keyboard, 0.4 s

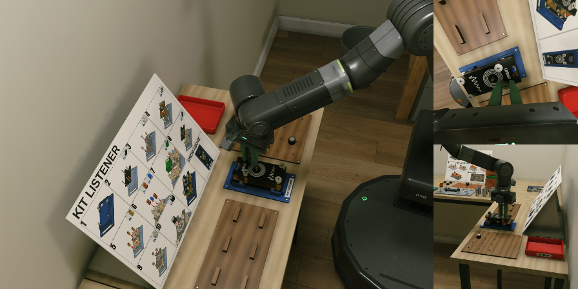R 17 930 699, 0 100 0, -84 0 54, 15. Camera 995, -6 78 63, 100 8 0

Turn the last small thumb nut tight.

> z15
